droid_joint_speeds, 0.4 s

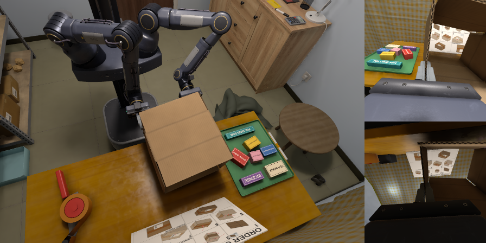R joints -51 94 -16 105 51 -88 4, 499 25 118, 100 -3 -3, 3 100 0, 2. L joints 54 66 19 123 -37 -78 -39, 501 302 131, 99 3 -14, 3 -100 0, 3. Torso joints 566. Base. Camera 973 -9 918, -47 23 -85, 34 94 7

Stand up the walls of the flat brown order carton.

[-0.01, -0.48, -0.19, 0.49, -0.49, 0.32, 0.13, 1.00, -0.10, -1.03, 0.34, 0.30, 0.39, 0.90, 0.37, 1.00, -0.001, 0.000, 0.000, 0.000]
